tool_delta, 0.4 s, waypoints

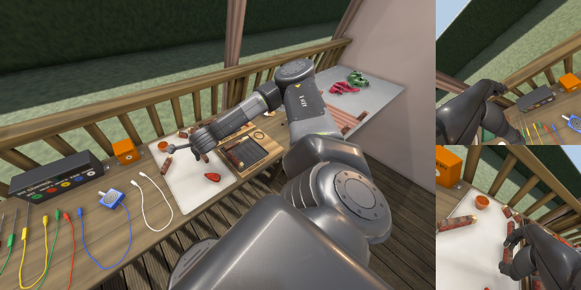R -79 520 391, 0 100 0, -33 0 95, 32, tips 15 23 124, 24 71 125, 6 70 125, -10 40 66, -21 39 59. L -532 168 178, 0 100 0, 65 0 -76, 96, tips 15 12 123, 21 -106 124, 4 -106 125, -13 -107 122, -28 -104 102. Base. Head -41 47. Camera 610, 2 76 65, 100 -3 0

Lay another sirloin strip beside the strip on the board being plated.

R606525513500500412499t500500500i500499500m500500500r500500499l500500499 L501500500500500500500 B500500500 E501500
